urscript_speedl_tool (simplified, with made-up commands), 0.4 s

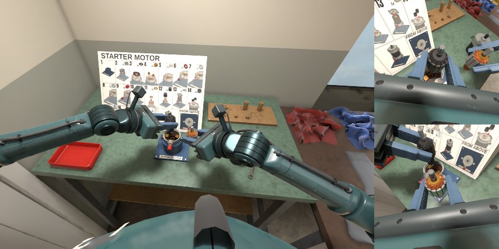R 15 411 349, -59 53 62, 72 -1 69, 34. L -55 404 406, 72 50 49, 56 0 -83, 34. Base. Head 6 46. Camera 1398, 0 72 70, 100 0 0

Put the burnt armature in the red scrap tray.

right: speedl(in_tool([0.000, 0.000, 0.000, 0.00, 0.00, 0.00]), a=5)
right: rq_move(255)
left: speedl(in_tool([-0.085, -0.091, -0.167, -0.13, -0.93, 0.48]), a=5)
left: rq_move(255)
set_base([0.000, 0.000, 0.000])
set_head([0.00, 0.00])
